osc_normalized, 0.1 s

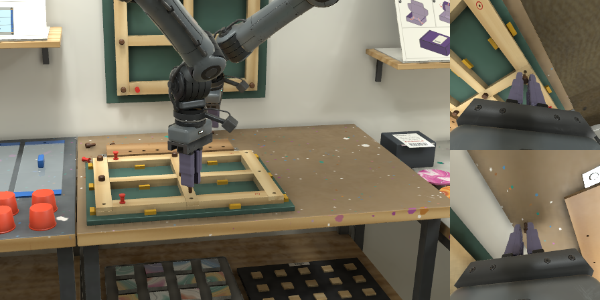R 380 -264 47, 28 -20 -94, -77 54 -35, 14. L -48 16 75, 0 0 -100, -50 87 0, 13. Base. Camera -1243 595 608, 83 -46 -33, -48 -88 2

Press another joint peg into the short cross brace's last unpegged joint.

[0.011, -0.007, -0.042, -0.001, 0.000, -0.005, 0.71, -0.004, -0.002, -0.023, 0.000, 0.000, 0.000, 1.00, 0.000, 0.000, 0.000]
